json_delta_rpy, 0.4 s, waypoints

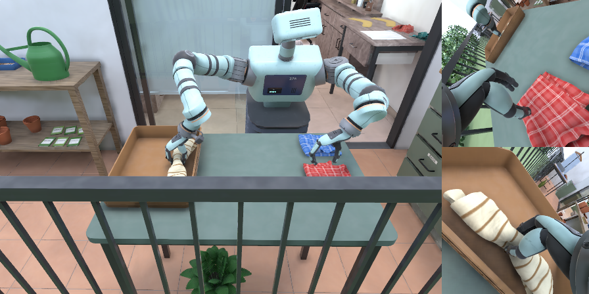R 645 -429 843, -1 11 -99, 10 -99 -11, 15, tips 13 26 105, 18 53 106, 3 53 106. L 703 52 902, 12 2 -99, -3 100 2, 49, tips 13 -8 104, 17 -70 105, 3 -70 105. Base. Camera 1407 -240 1468, -81 -4 -59, -4 100 -2

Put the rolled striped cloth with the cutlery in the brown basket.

{"right": {"position": {"x": 0.8, "y": -3.6, "z": 0.4}, "rotation": {"roll": -2.2, "pitch": -0.3, "yaw": 0.0}, "grip": 0.30, "thumb": {"thumb_x": -0.1, "thumb_y": -5.7, "thumb_z": -0.1}, "index": {"index_x": -0.2, "index_y": 4.8, "index_z": -0.2}, "middle": {"middle_x": 0.0, "middle_y": 5.6, "middle_z": -0.7}}, "left": {"position": {"x": 0.0, "y": 0.1, "z": 0.1}, "thumb": {"thumb_x": 0.2, "thumb_y": 0.3, "thumb_z": 0.0}, "index": {"index_x": -0.2, "index_y": 0.4, "index_z": 0.0}, "middle": {"middle_x": 0.0, "middle_y": 0.6, "middle_z": 0.1}}, "base": {"forward": 0.1, "left": 0.1, "turn_left": 0.0}}
